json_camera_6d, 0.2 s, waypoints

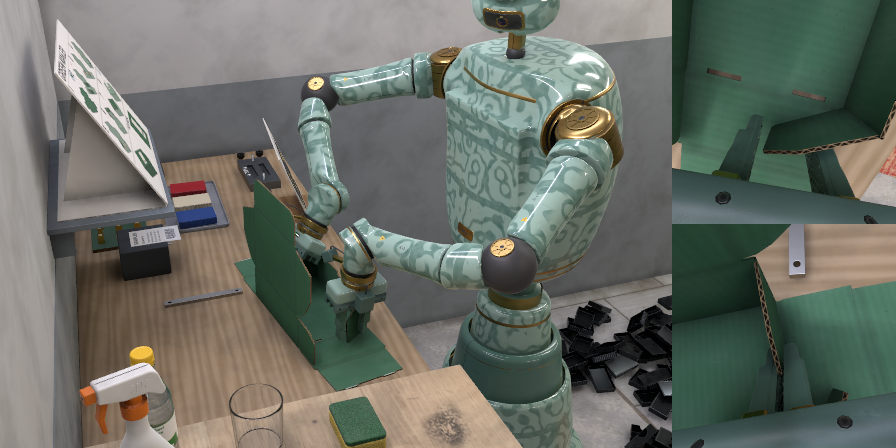R -122 123 1719, -50 86 12, -48 -39 78, 3. L 30 210 1525, -9 84 53, 88 -18 43, 39. Base. Camera 917, -2 -89 -46
{"right": {"position": [-0.122, 0.123, 1.719], "rotation": [-0.716, -0.339, -0.610, -0.483, -0.391, 0.784], "gripper": 0.003}, "left": {"position": [0.030, 0.210, 1.525], "rotation": [-0.461, -0.507, 0.728, 0.883, -0.180, 0.434], "gripper": 0.039}, "base": [0.000, 0.000, 0.000]}

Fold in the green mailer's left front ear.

{"right": {"position": [-0.121, 0.132, 1.725], "rotation": [-0.712, -0.354, -0.606, -0.478, -0.388, 0.788], "gripper": 0.005}, "left": {"position": [0.011, 0.201, 1.545], "rotation": [-0.462, -0.490, 0.739, 0.883, -0.178, 0.434], "gripper": 0.035}, "base": [0.000, 0.000, 0.000]}
